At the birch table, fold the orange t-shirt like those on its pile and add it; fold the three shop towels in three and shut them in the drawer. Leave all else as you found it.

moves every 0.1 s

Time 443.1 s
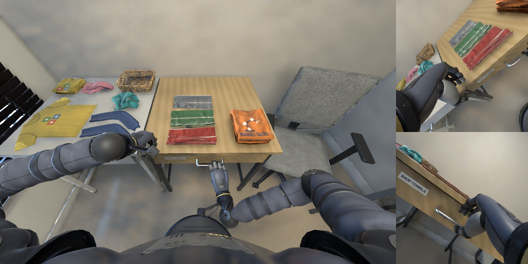C552 R516666319489569572490427568035t515522624i521571625m504572625r487572621l472574609e591610282 L452622320500600500485500401029t515475624i521431625m504431626r488431622l473429609e371580268 E500552

R499507502
R500502500
hold
hold
Rt500503500i500497500m500497500r500497500l500497500
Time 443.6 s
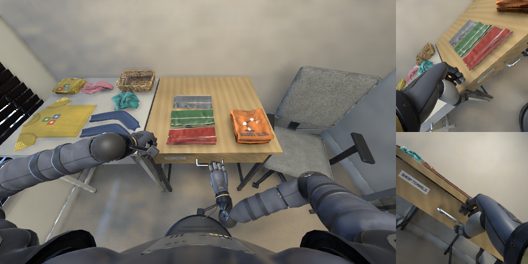C552 R516668319489567574490426566034t515522624i521571625m504572625r487572621l472574609e590611281 L452622320500600500485500401029t515475624i521431625m504431626r488431622l473429609e371580268 E500552

R500501502t500506499i500498500m500499500
R499503504t500503500i500498500m500498500
R498503505t500505499i500498500
R499503504t501511498i500495499m500497500
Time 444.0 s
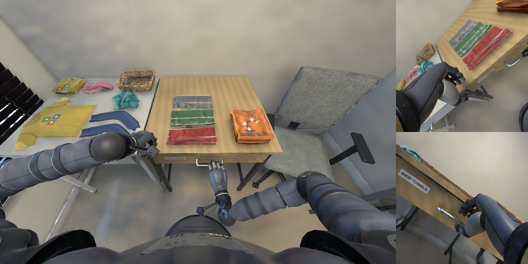C552 R515669321489567574490426566026t515528624i521568625m504569625r487569621l472571609e589611282 L452622320500600500485500401029t515475624i521431625m504431626r488431622l473429609e371580268 E500552

R499503504t500501500i500499500m499500500
R499503504501501500500t500495501i500501500m500499500
R499503504
R498503505
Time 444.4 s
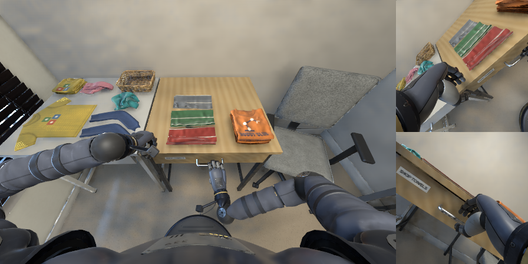C552 R515670323489566574491425566027t515526624i521568625m504568625r487569621l472571609e588612282 L452622320500600500485500401029t515475624i521431625m504431626r488431622l473429609e371580268 E500552

R498503505
R499503504m500501500
R499503504
R499503504
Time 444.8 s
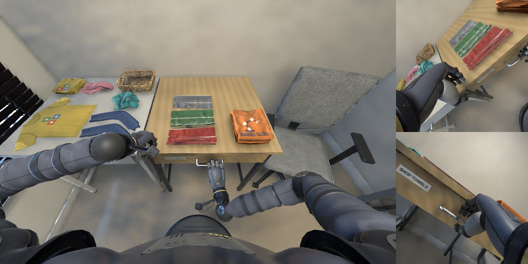C552 R514672325489566574491425565028t515525624i521568625m504569625r487569621l472571609e587612282 L452622320500600500485500401029t515475624i521431625m504431626r488431622l473429609e371580268 E500552

R499503504e496500504
R499503505
R499503505
R499503504501501500500
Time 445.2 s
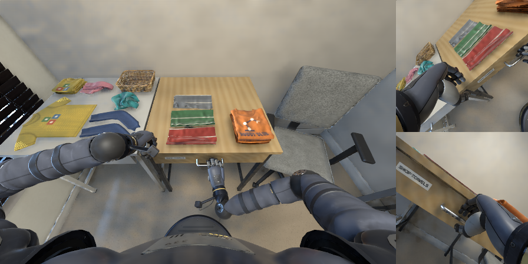C552 R514673327489566574491425565028t515525624i521568625m504569625r487569621l472571609e585612283 L452621320500600500485500401029t515475624i521431625m504431626r488431622l473429609e371579268 E500552

R499502502
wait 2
R500500500t500502500m500499500r500499500l500498500
Rt500505500i500496500m500496500r500495500l500495500
Rl500495500
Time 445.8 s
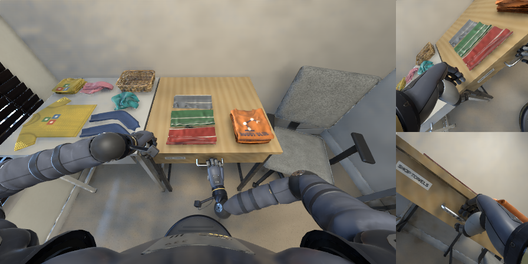C552 R514673327490565575491424565023t515528624i521566625m504566625r487566621l472568609e584613283 L452621320500600500485500401029t515475624i521431625m504431626r488431622l473429609e371579268 E500552

Rt500505500i500496500m500496500r500495500l500495500
Rt500504500i500496500m500496500r500495500l500495500
Rt500504500i500496500m500496500r500495500l500495500
Rt500504500i500496500m500496500r500495500l500495500
